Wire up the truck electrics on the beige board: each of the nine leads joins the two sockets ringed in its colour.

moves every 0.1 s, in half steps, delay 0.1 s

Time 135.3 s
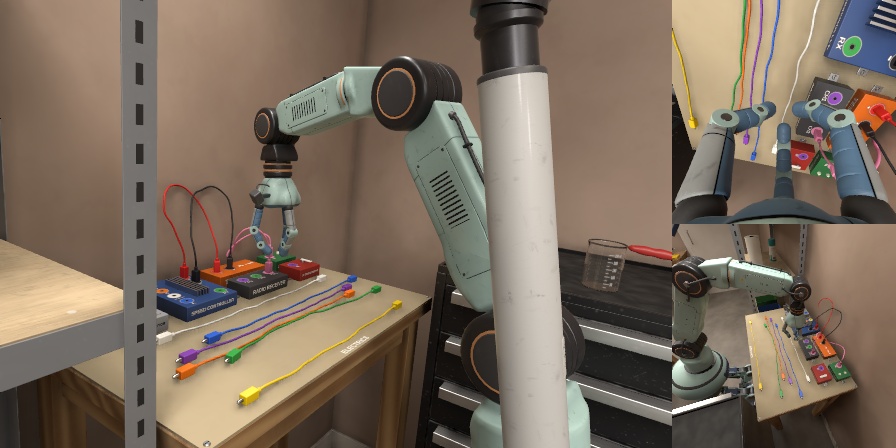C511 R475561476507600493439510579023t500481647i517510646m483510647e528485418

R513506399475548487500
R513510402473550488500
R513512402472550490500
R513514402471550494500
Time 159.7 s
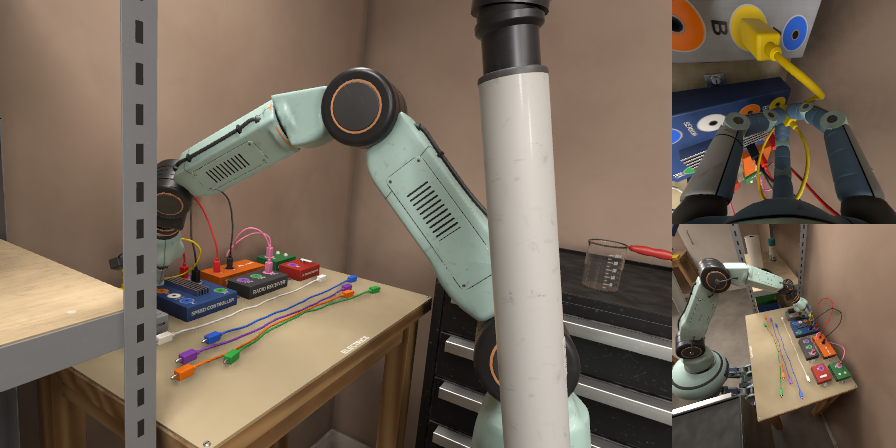C511 R413577466466578552455437564005t500494644i512505646m488505646e510493407

hold
hold
hold
R499504502500500500500t500507496i483491490m518492490
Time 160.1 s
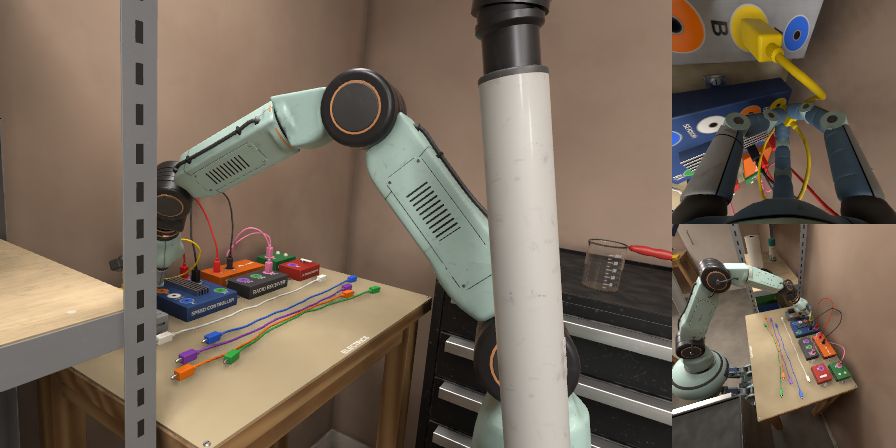C511 R413577467466578553455437564005t500494644i512505646m488505646e509493408

R500500500t500499499i491496495m510497495
Rt500489502i502503499m499503499
Rt500486502i506505500m495506500
Rt500486503i506506501m494507501
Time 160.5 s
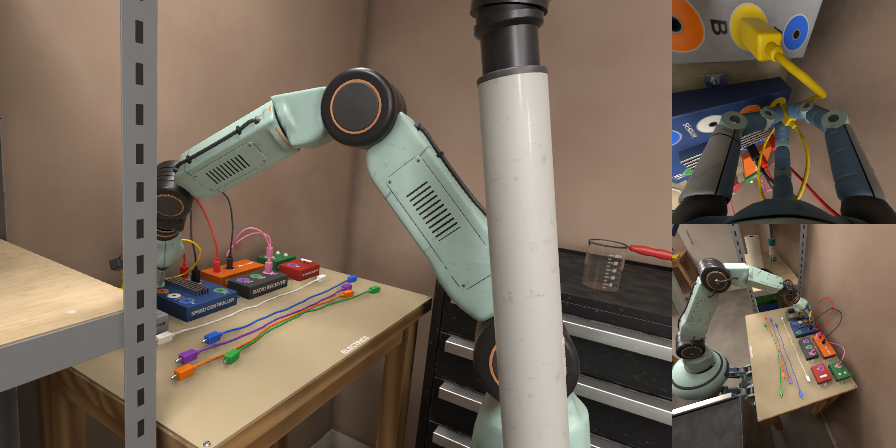C511 R413577467466578553455437564011t500488645i513506646m486505646e510492407

Rt500493501i505505501m495506501
Rt500498500i502502500m498502500
R499498502498500499500
R498488506485500493500t500501500i500499500m501499500
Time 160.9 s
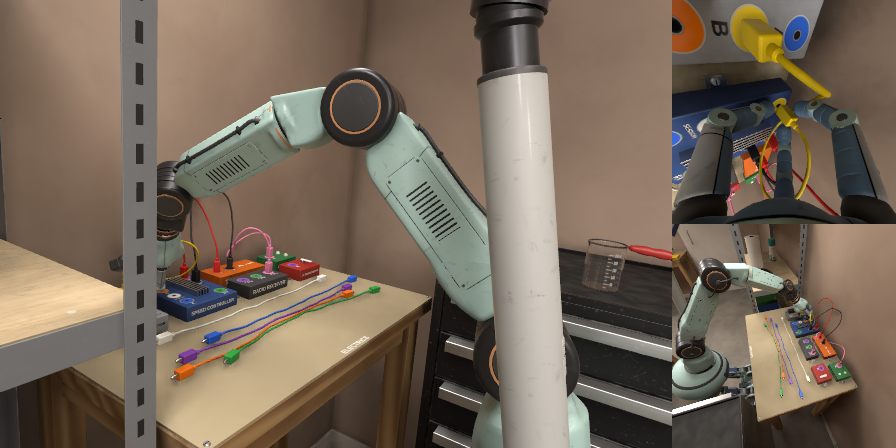C511 R413577466466578552455437564027t500479646i518511646m482511647e509493407

R498480509470500486500
R495478512458498481500
R493480512451498478500t500504500i496498500m504497500
R490486512452498479500t500505500m504497500
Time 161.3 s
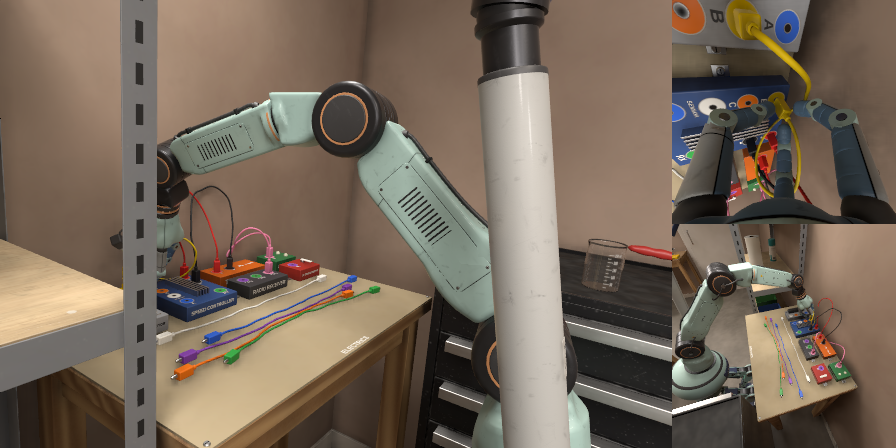C511 R413574468475591532449460576025t500480646i518510646m483510647e507496412

R491492511460496483500t500507500i491495500m504497500
R496498505475498490500i496498500m505497500
Rt500505500i496498500m505498500
Rt500501500m502499499
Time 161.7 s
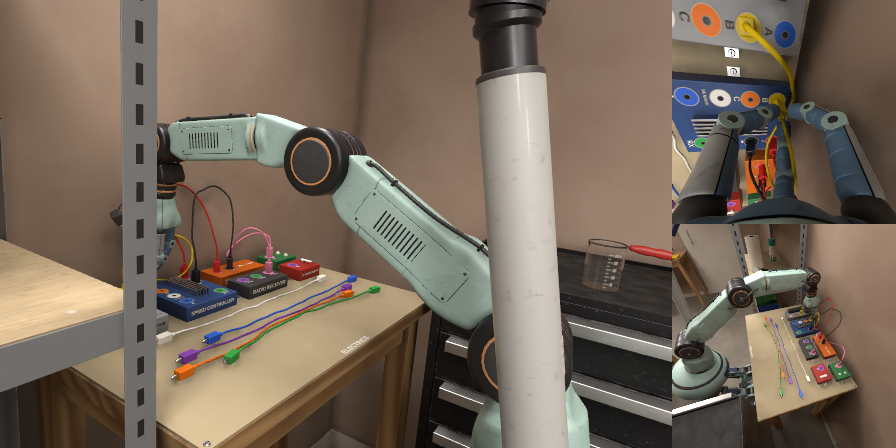C511 R411572469485599508445485582012t500487646i512507647m487507647e498511421

R500500500t500507496i489494494m510494494
Rt500515492i480488487m519489487
Rt500519489i476486482m524486482
Rt500513493i484491489m517490489
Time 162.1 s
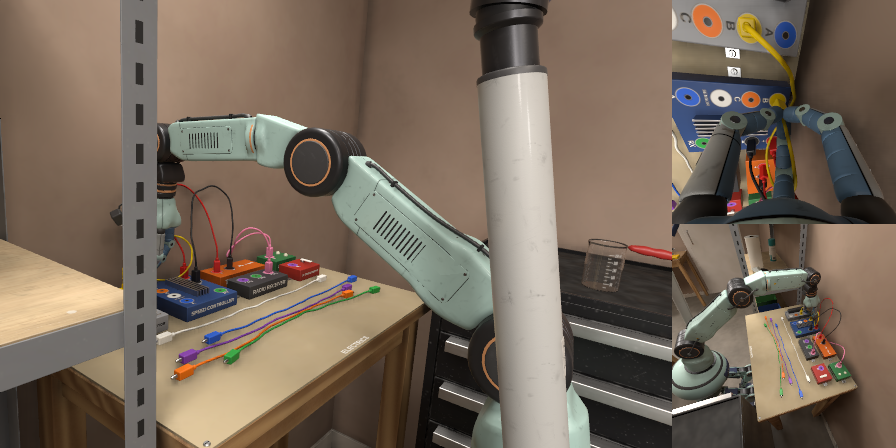C511 R412572469485599508445485582001t500491645i506503644m492505645e497512421

Rt500508496i489494494m512493493
R501500498t500504498i494497497m507496496
R503502497t500502499i497498498m504498498
R503504497
R503506497
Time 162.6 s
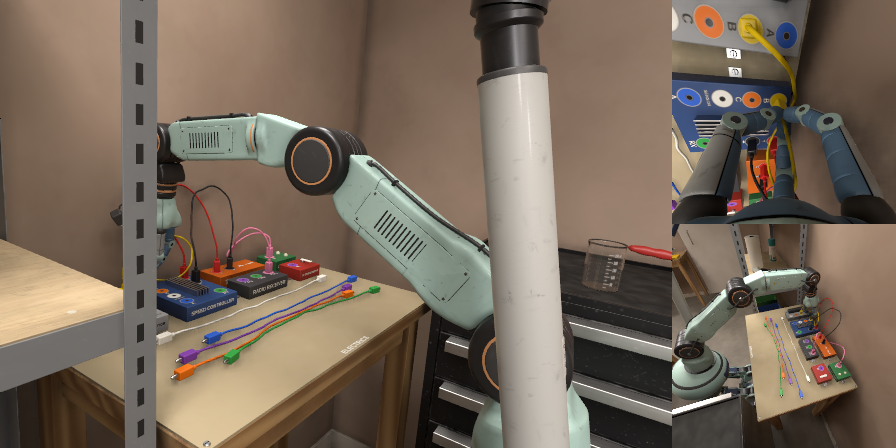C511 R412572468485598508445485582002t500491645i506504645m491505645e498511421

R501510498
R498516499
R497522500
R497528500
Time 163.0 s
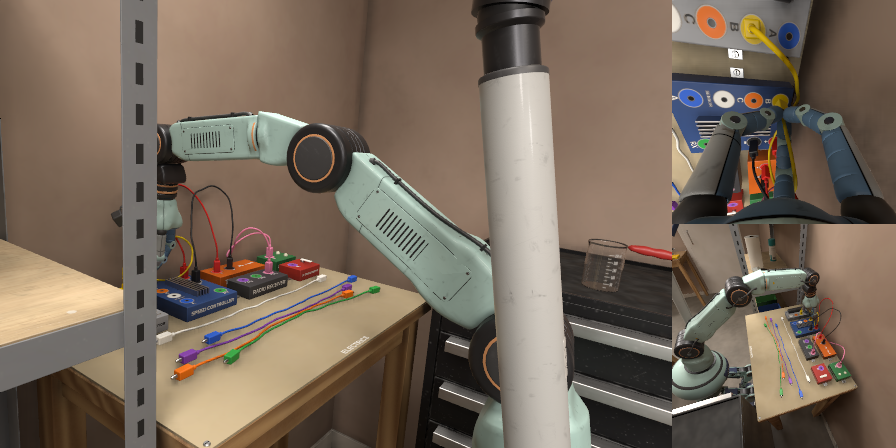C511 R412573468484598509445484582002t500490645i507504644m492505645e498510421

R497532500t500504498i496498498m505497498
R496532499t500505498i495497498m506496498
R498520499t500505498i494496497m507495497
R498510499
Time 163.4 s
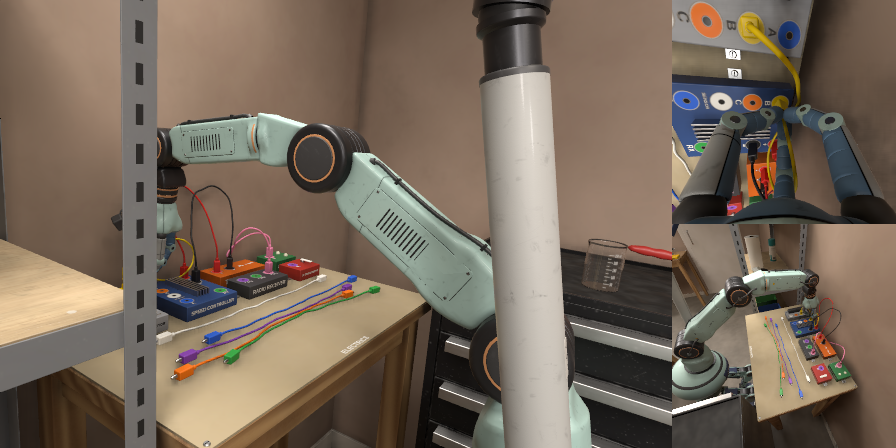C511 R412574468484598509445483582002t500491645i506504644m492506644e498510421

R498502499t500502499i497497499m504497499
R498496499i497498499
R500494500t500499500i500499500m501498500
R500492500t500494501i506503501m496501501
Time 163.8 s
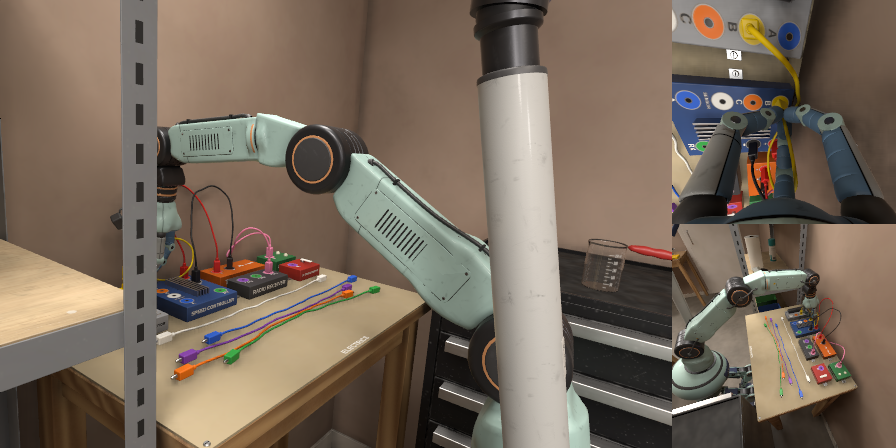C511 R412574468485598508445485582002t500491645i507504644m492506645e498511421

Rt500491501i509505502m492504501
Ri509505502
Rt500495501
hold
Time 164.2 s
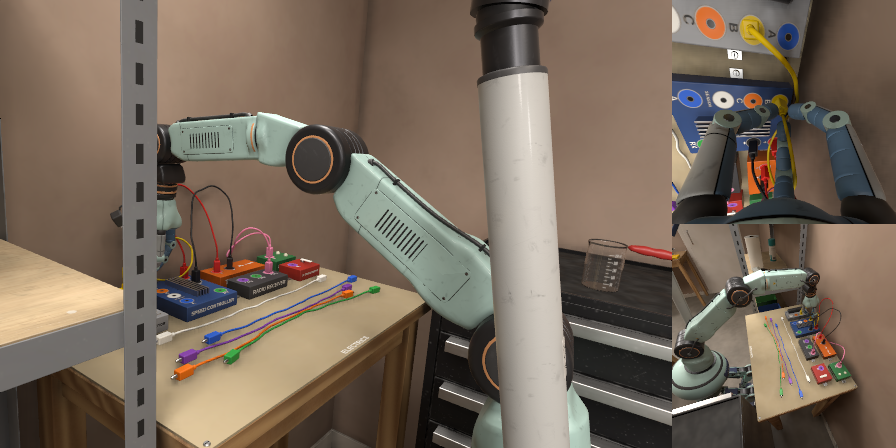C511 R412573468485598508445485582017t500483646i514508646m486508646e498511421

hold
R500496500
R501488498
R509472489
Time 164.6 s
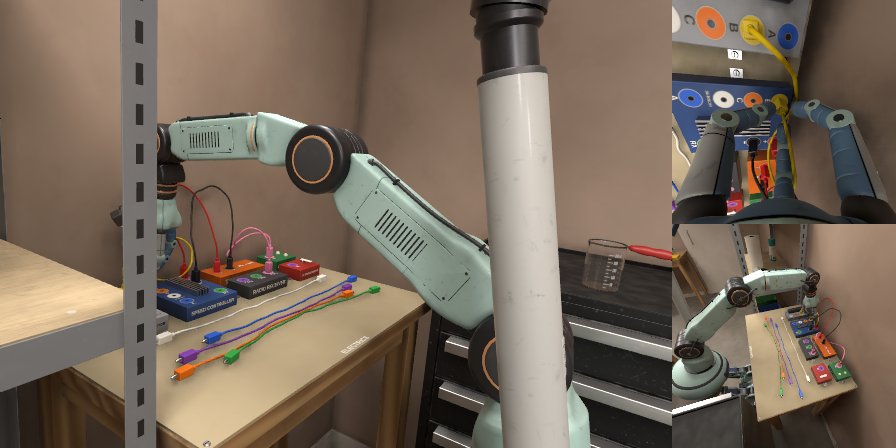C511 R412572468485598508445485582022t500481647i517509647m484509646e498511421

R518460478498502499500
R532456461492512494500
R545460449485524487500
R554474441474536484500
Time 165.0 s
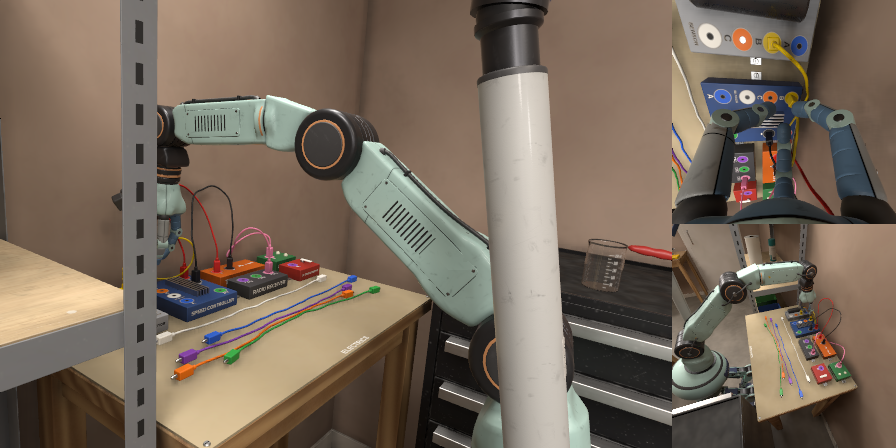C511 R417564462488599505450489586022t500481647i517509647m484510646e501505418

R559488437467546483500
R562502440463550482500
R561510441460550486500
R560516443456552490500
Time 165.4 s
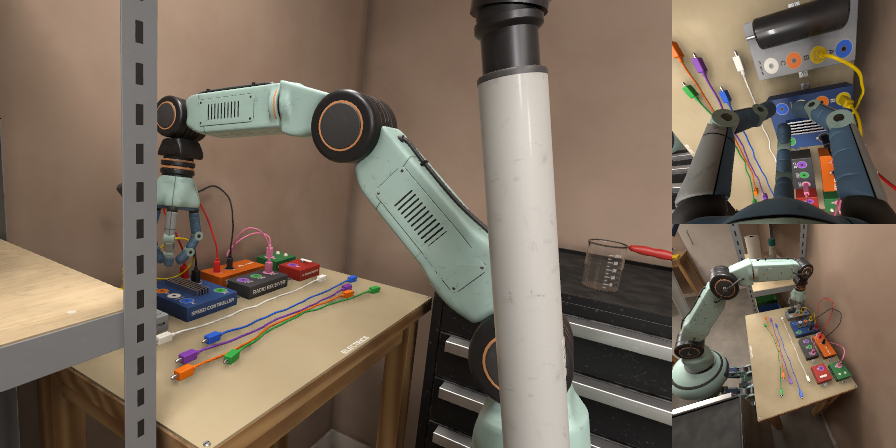C511 R430562448498599483481516597022t500481647i517509647m484510646e507498416

R558520444457550496500
R560524443456550500500
R560528443456552503500
R558532442459548505500
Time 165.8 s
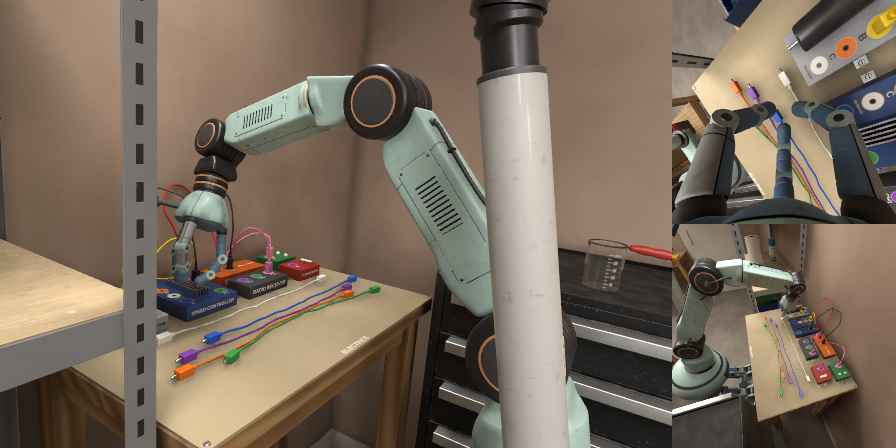C511 R443566434488589456517546587022t500481647i517509647m484510646e518489415

R555538442464544509500
R545542449471536510500
R531544456478528508500
R515540469488516505500
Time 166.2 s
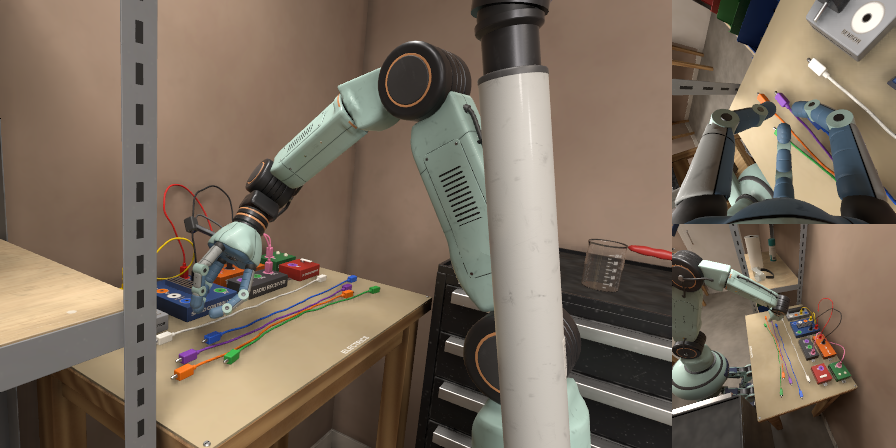C511 R453574422466574442537567564022t500481647i517509647m483510646e529482410

R505532481495506503500
R501518493497502500500
hold
hold
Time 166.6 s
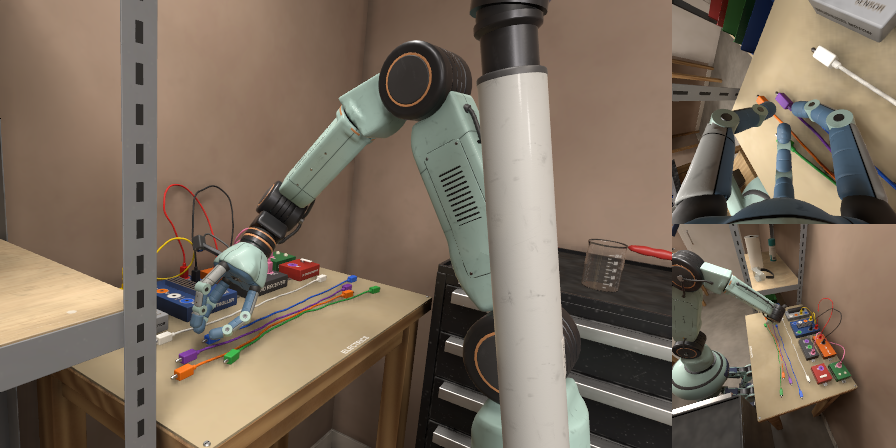C511 R454580418461571441539571559022t500481647i517509647m483510646e530481410

hold
hold
R496504489
R489510478
R487514474
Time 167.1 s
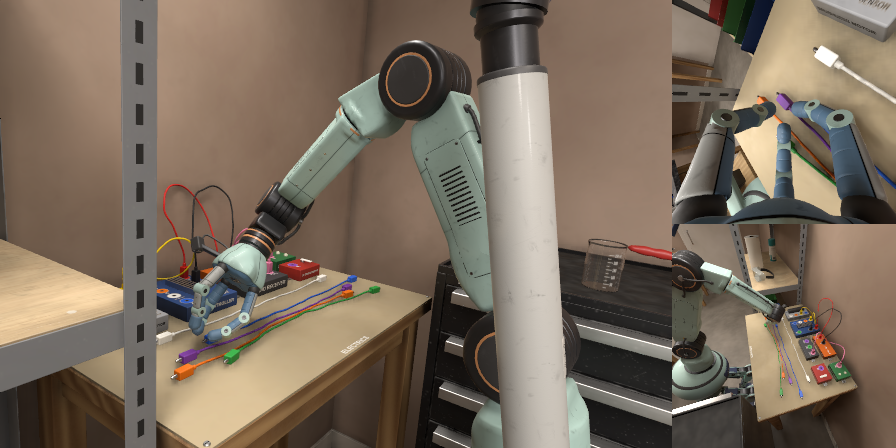C511 R453580417461571441539571559022t500481647i517509647m483510646e530481410

R488518477
R491520482
R495522488
R498518493500502500500
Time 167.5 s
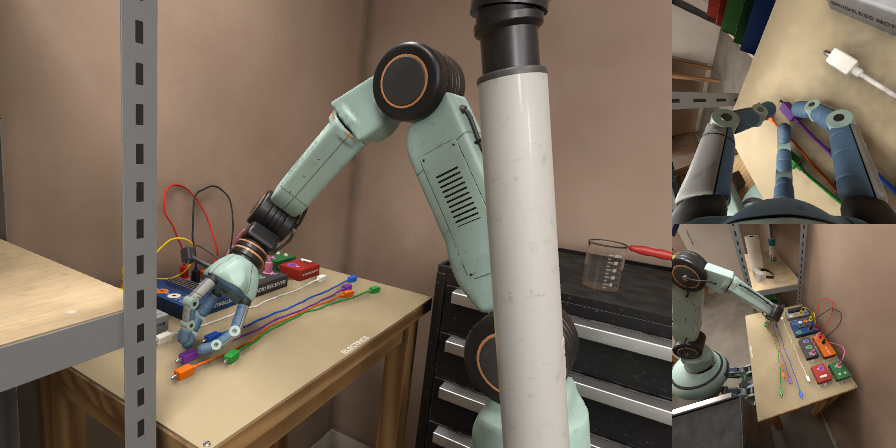C511 R451584412462571441539571559022t500481647i517509647m483510646e528482410

R500512497t500505500i495498500m504498500
R498506499
R498504499i496498500m504498500
Rt500504498i495497497m505497498
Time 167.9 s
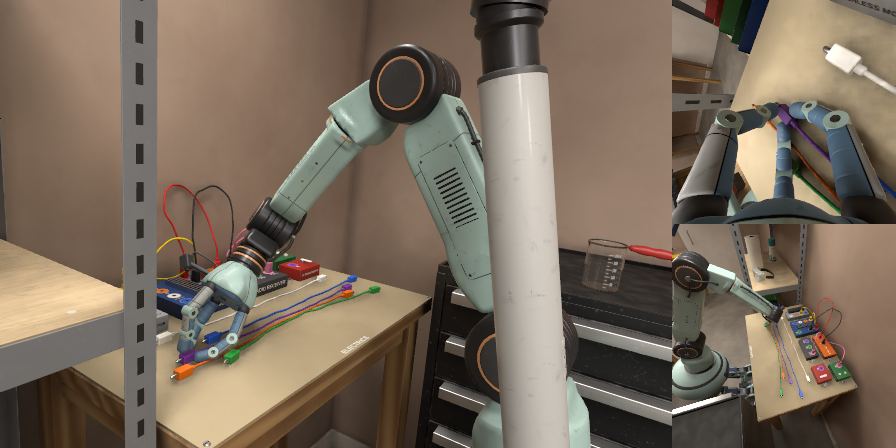C511 R450587412461571441539571559015t500485647i514507647m486508647e526483410

R500502500t500508496i489494494m510495495
Rt500512494i484492491m516492491
Rt500512494i481491489m519491489
Rt500510495
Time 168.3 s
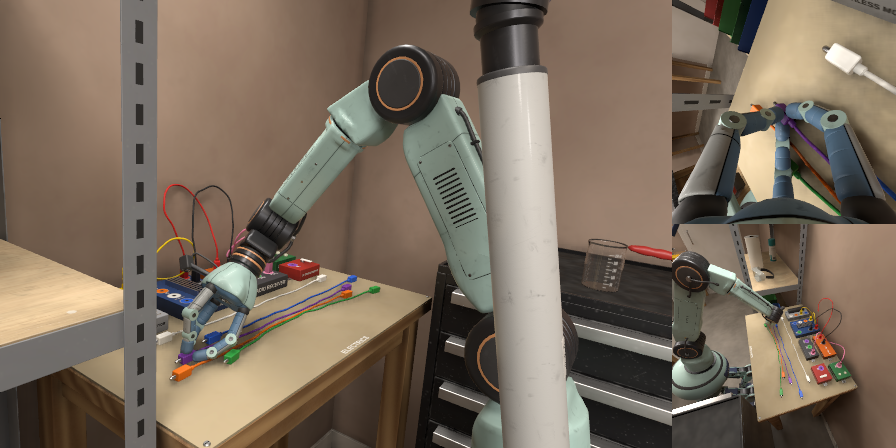C511 R450587412461571441539571559007t500492644i512504645m487505646e526483411

hold
hold
R500496500
R500490503m519492489
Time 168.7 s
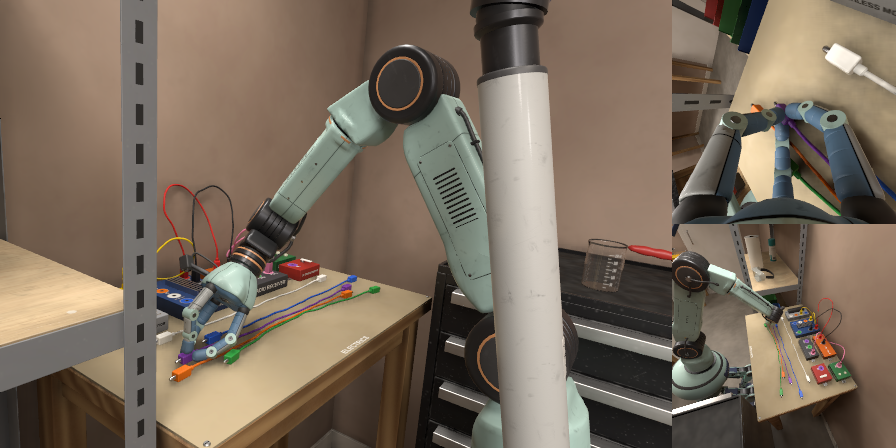C511 R450587412461571441539571559006t500493643i512504645m487504646e526483411

R502474507502498501500
R504458514503494500500
R509452530511484493500
R512454546520474488500
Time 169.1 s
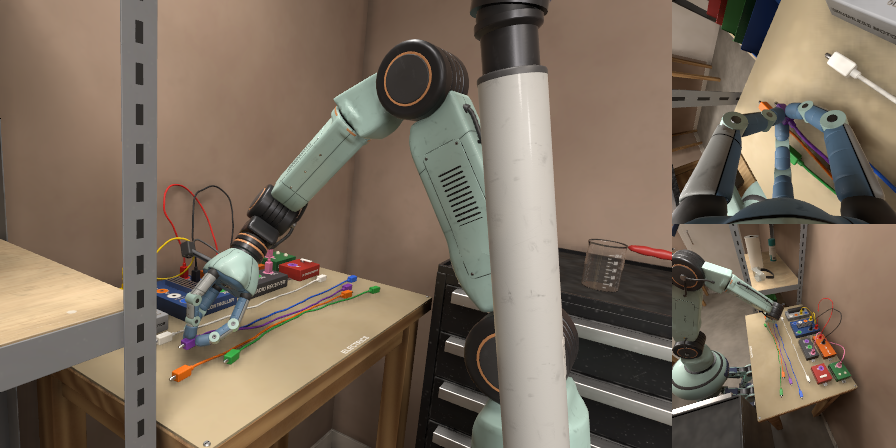C511 R451580414463572441538569562006t500493643i512504645m487504646e529482409

R514460558529466487500
R516468565533460488500
R516478565536456488500
R516484562537454489500
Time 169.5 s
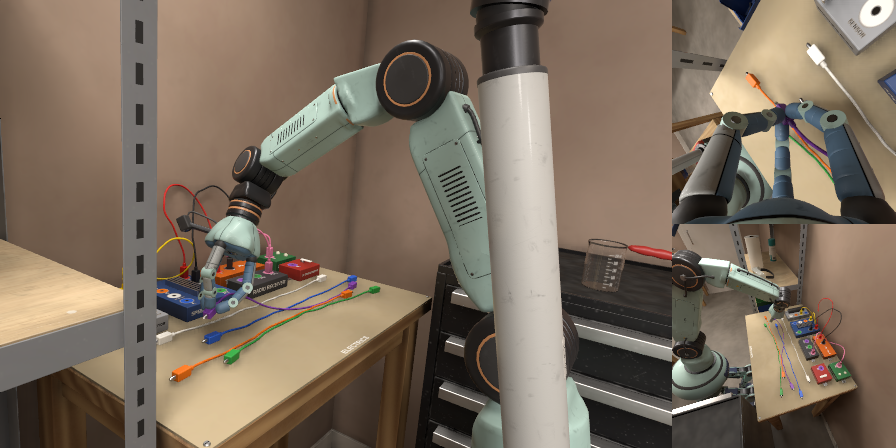C511 R455572427485586452524550583006t500493643i512504645m487504645e529482409

R517488561539454493500
R517490558541454497500
R518492556540454502500
R518494556539454503500
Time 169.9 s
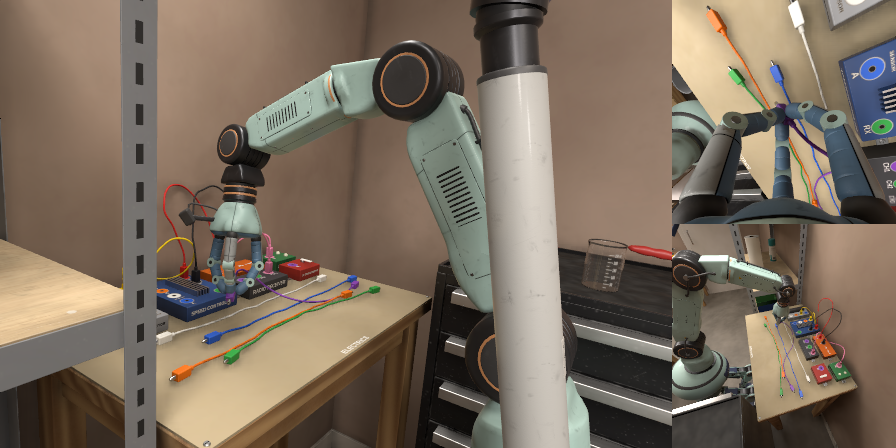C511 R460570441501597477494523597006t500493643i512504645m487504645e527482409

R518494554538454508500
R518496554538454510500
R520496555537456515500
R520496558537456518500
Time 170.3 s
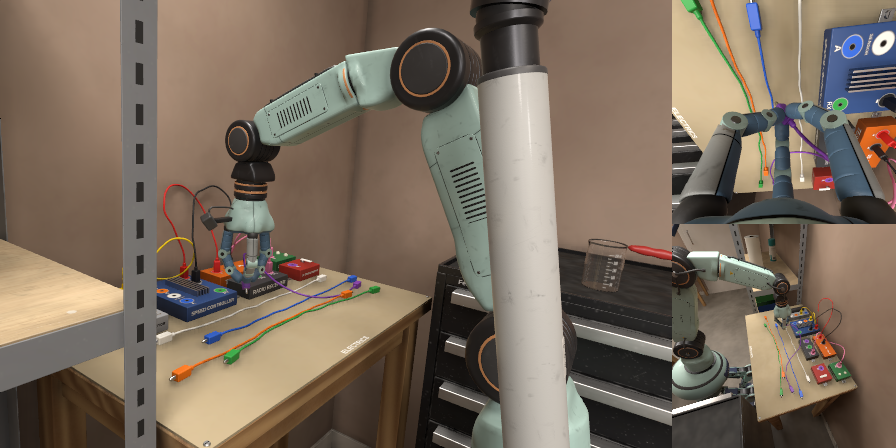C511 R464569454497600505460494592006t500493643i512504645m487504645e533479405

R520498558535456521500
R519498559531456523500
R518498564528456526500
R517500568527456527500
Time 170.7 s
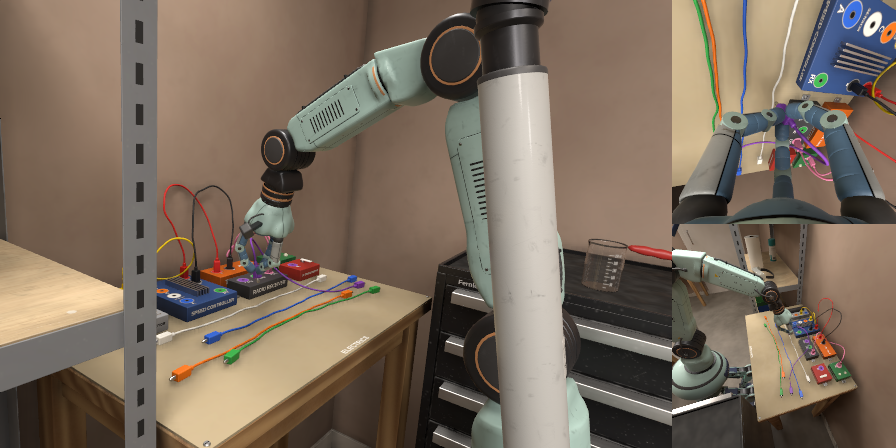C511 R467568468476594524436466569006t500493643i512504645m487504645e542475400

R509504564523462526500
R502506564519466524500
R484510557518470520500
R459516544513476516500
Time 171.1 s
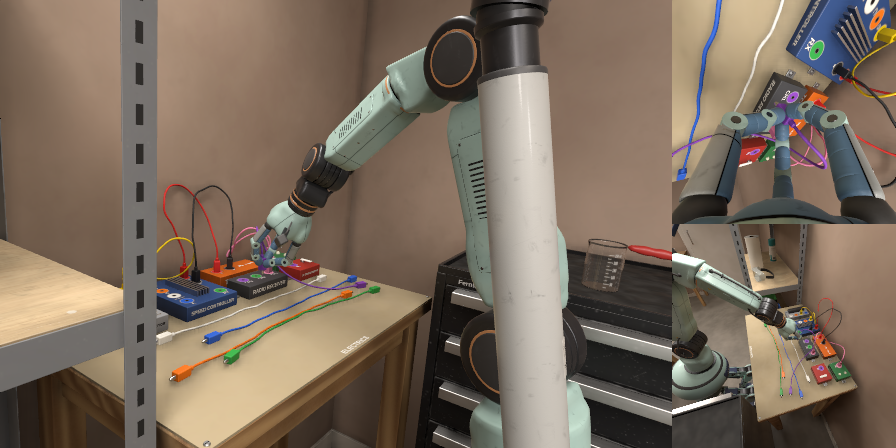C511 R468569482451583528429444543006t500493643i512504645m487504645e543475402

R449518531508484512500
R455514520
R471506510
R483504505
